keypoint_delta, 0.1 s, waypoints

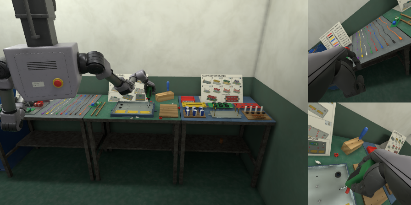R -58 636 1683, -4 100 2, 72 2 70, 35, tips 16 20 124, 23 71 126, 5 71 126, -13 69 121, -32 65 109. L -929 592 1362, 0 100 0, 20 0 -98, 6, tips 16 -31 108, 22 -61 109, 5 -43 74, -11 -40 66, -27 -38 60. Base. Camera 1599, 0 40 92, 100 1 0

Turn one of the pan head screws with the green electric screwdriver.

R499501500513500510492499490t504545481i498475492m500486495r500495499l500500500 L500501499499500505500500496t500499500i500501500m500500500r500500500l500500499 B500501500
